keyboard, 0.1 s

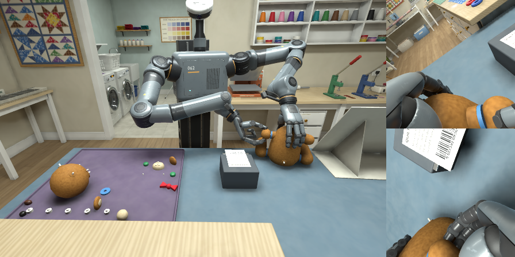R 290 356 710, 94 0 -33, -11 95 -30, 32, tips 16 21 123, 26 71 124, 6 70 125, -14 43 56. L 365 358 676, -4 100 -2, -5 2 100, 95, tips 13 8 123, 29 -101 125, 6 -105 124, -17 -99 121. Base. Camera 469, -1 42 91, 100 2 0

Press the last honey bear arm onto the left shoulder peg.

R> x15 L> x15
